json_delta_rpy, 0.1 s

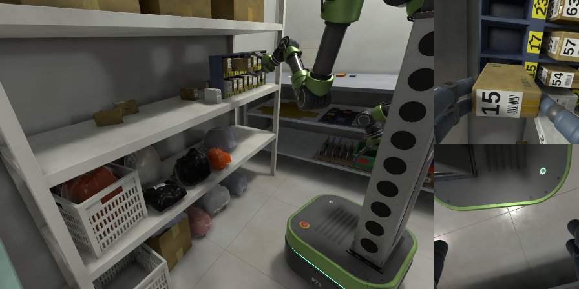R 32 -219 525, 0 0 -100, 100 0 0, 126, tips 0 -75 146, 12 74 147, -12 74 147. L 635 49 1007, 97 24 -5, -5 -1 -100, 63, tips 0 40 145, 12 -40 146, -12 -40 147. Base. Camera -274 957 1114, 74 -53 -41, -61 -79 -6

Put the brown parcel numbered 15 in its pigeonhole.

{"left": {"position": {"x": 9.2, "y": 2.5, "z": 0.2}, "grip": 0.39}}
